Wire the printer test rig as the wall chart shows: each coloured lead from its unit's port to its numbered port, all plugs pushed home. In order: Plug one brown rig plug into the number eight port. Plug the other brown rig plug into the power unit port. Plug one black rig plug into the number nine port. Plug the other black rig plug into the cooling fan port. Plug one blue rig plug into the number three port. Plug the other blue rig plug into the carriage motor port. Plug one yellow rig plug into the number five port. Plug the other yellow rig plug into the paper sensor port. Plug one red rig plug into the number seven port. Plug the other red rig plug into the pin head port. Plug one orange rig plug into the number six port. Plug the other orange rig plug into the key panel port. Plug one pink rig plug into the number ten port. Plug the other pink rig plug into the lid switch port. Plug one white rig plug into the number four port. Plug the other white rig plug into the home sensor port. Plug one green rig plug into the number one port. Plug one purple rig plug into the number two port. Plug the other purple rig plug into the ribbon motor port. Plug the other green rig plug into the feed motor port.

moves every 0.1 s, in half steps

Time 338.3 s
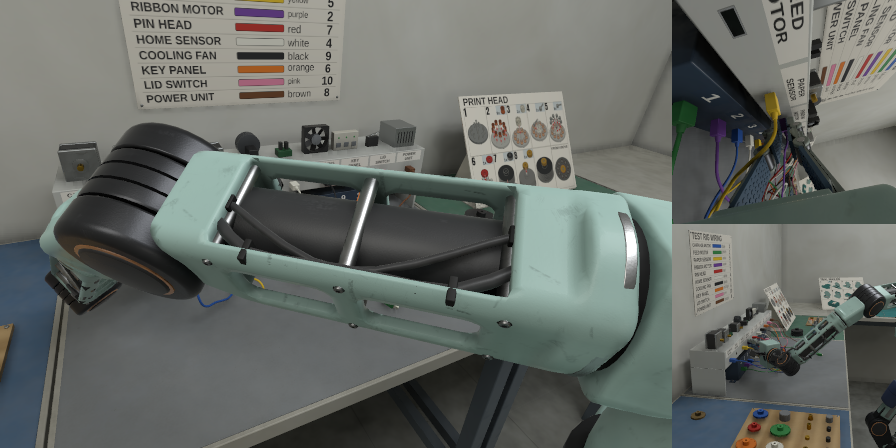C529 R449586422537500593499400500011e474532309

R501500496500500500514
hold
hold
hold
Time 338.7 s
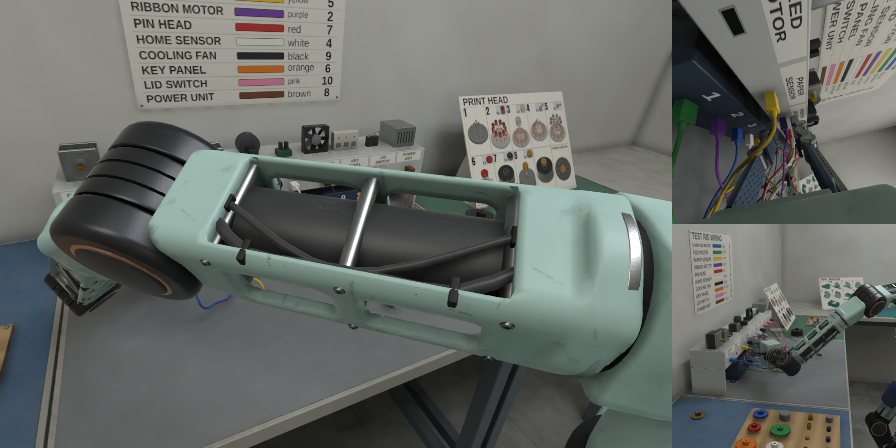C529 R449586422537500593499400500025e474532309

R496500490
R484500473
R478496451
R482488427
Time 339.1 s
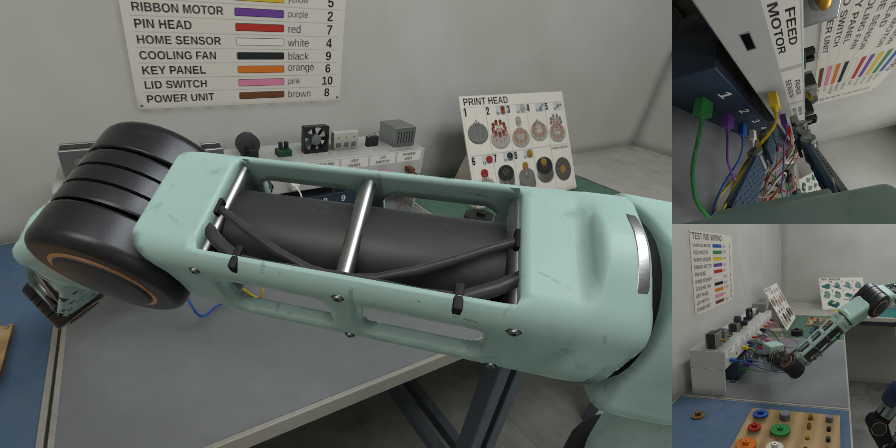C529 R446586414537500593499400501025e473531305

R493474415
R508460414
R517460433492508503500
R512470464476522508500
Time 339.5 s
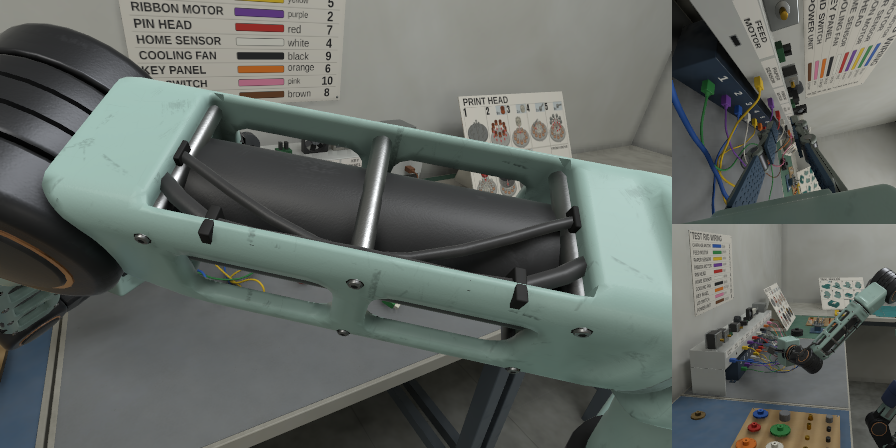C529 R447578397540505592500400505025e471518293

R510478487465532511500
R510480496461532512500
R514478494458530515500
R518480495459530519500
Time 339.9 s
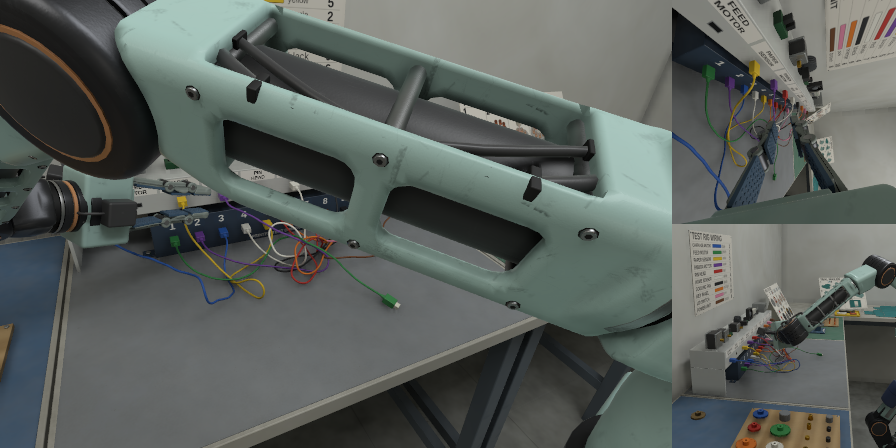C529 R449574396557535574515407533025e475507303

R523480497461528521500
R528482497462526525500
R534480494464524529500
R538482495464522532500
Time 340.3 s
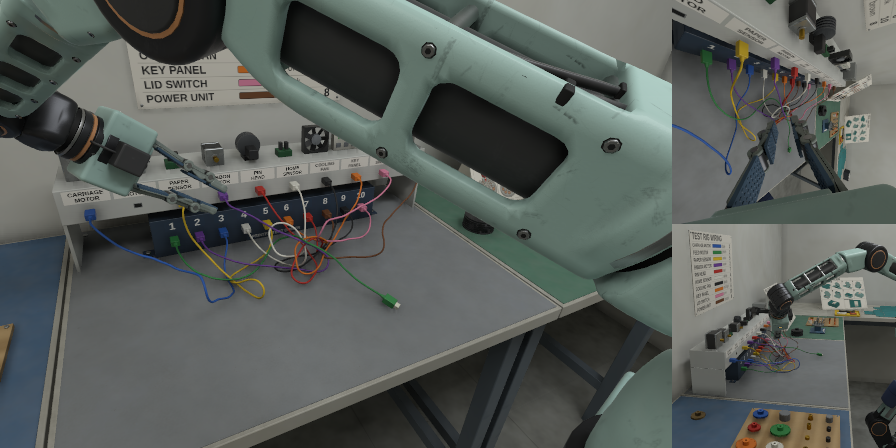C529 R456570394558565549541425552025e482496314

R544484495467520535500
R551484496472518537500
R558484495475516540500
R563486492477516541500e601404522
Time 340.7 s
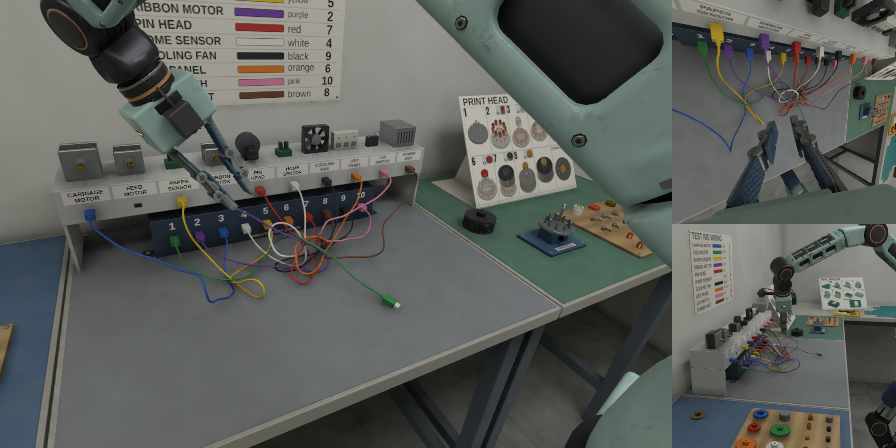C529 R467566393541587527566452558025e499476321

R569488492482514541500e608408512
R573488493488514541500
R576490490492512543500
R582492490497512541500
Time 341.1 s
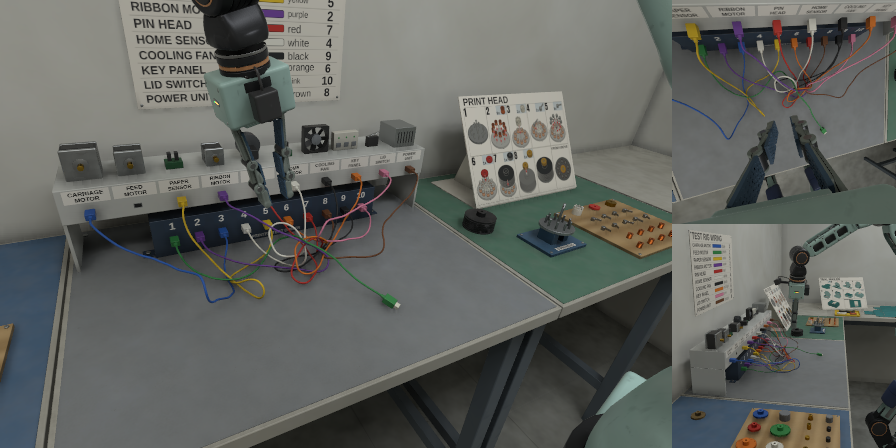C529 R484564391512598517582480553025e523456320

R582494490502512535500
R579496490503510531500
R568498490505508524500
R552500495505506518500
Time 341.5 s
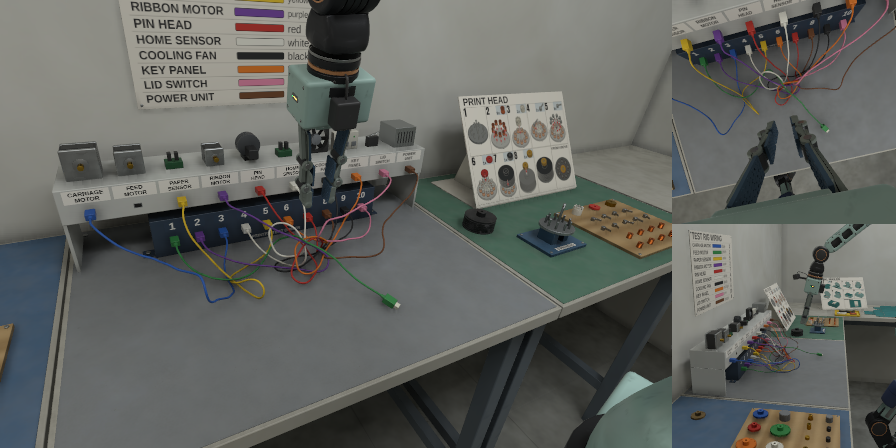C529 R500563388492597521589498546025e541446312

R531500497504504510500
hold
hold
hold
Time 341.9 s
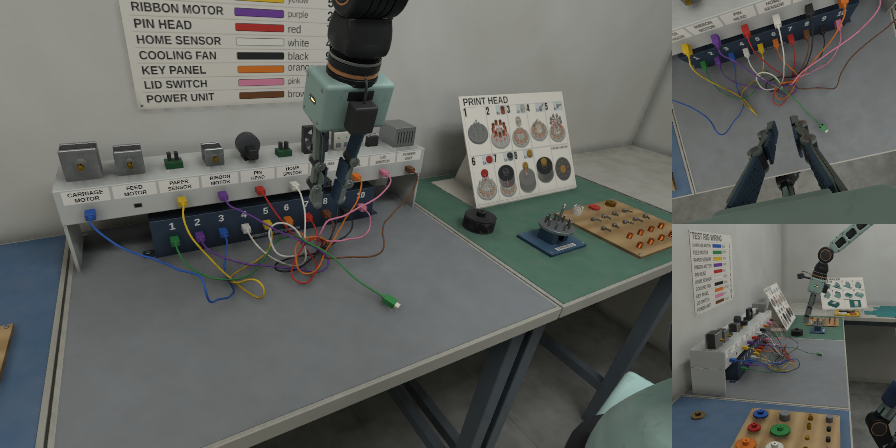C529 R502563388489597523589499545025e544444309

hold
hold
R506506500499508501500
R511514500497520500500
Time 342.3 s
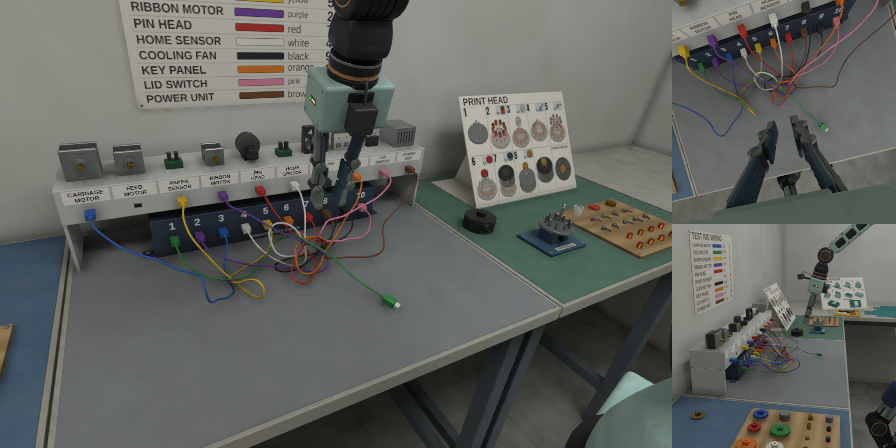C529 R503564388490597522591500541025e544445309

R514518500499538499500
R516520498499552499500
R518522498497562500500
R520526500497568500500
